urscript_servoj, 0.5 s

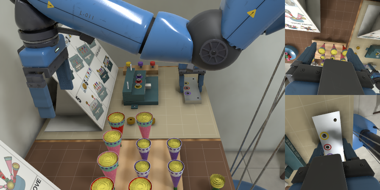R joints 8 -19 99 0 -80 77, 297 -248 799, -1 0 -100, -100 -9 1, 58. L joints -3 29 84 0 -113 3, 595 187 1039, 0 0 -100, 0 -100 0, 94. Torso joints 805. Base. Camera 343 629 1343, 13 -83 -55, -99 -12 -5
servoj([0.1471, -0.3385, 1.7318, -0.0001, -1.3992, 1.3386]) # right
rq_move(98) # right
servoj([-0.0555, 0.5117, 1.4656, -0.0001, -1.9775, 0.0555]) # left
rq_move(0) # left
set_torso([0.805])
set_base([0.000, 0.000, 0.0000])

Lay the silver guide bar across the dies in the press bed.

servoj([0.1341, -0.3183, 1.8112, 0.0012, -1.4940, 1.0029]) # right
rq_move(125) # right
set_base([0.000, 0.000, -0.0001])
